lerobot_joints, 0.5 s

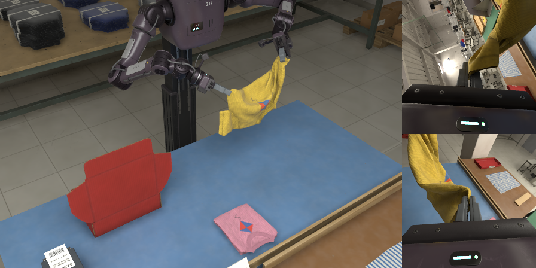R joints 15 44 -1 118 -64 -10 38, 540 -150 451, 59 68 -44, 81 -47 36, 4. L joints 33 75 -41 130 -13 -14 -35, 545 129 509, 77 -59 -23, 8 44 -89, 3. Torso joints 930. Base. Camera 1726 -1052 1350, -67 44 -60, 55 83 -1
{"right_j1.pos": 15.1, "right_j2.pos": 43.7, "right_j3.pos": -0.6, "right_j4.pos": 117.7, "right_j5.pos": -64.0, "right_j6.pos": -10.0, "right_j7.pos": 37.9, "right_grip.pos": 3, "left_j1.pos": 32.6, "left_j2.pos": 74.9, "left_j3.pos": -40.6, "left_j4.pos": 130.0, "left_j5.pos": -13.0, "left_j6.pos": -14.3, "left_j7.pos": -35.0, "left_grip.pos": 3, "t1.pos": 930.2, "forward.pos": 0.0, "left.pos": 0.0, "turn_left.pos": 0.0}

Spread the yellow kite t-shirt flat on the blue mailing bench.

{"right_j1.pos": 14.6, "right_j2.pos": 44.8, "right_j3.pos": 0.4, "right_j4.pos": 116.1, "right_j5.pos": -65.9, "right_j6.pos": -7.6, "right_j7.pos": 39.2, "right_grip.pos": 3, "left_j1.pos": 42.9, "left_j2.pos": 71.2, "left_j3.pos": -40.8, "left_j4.pos": 129.0, "left_j5.pos": -23.8, "left_j6.pos": -12.8, "left_j7.pos": -43.8, "left_grip.pos": 5, "t1.pos": 930.3, "forward.pos": 0.0, "left.pos": 0.0, "turn_left.pos": 0.0}
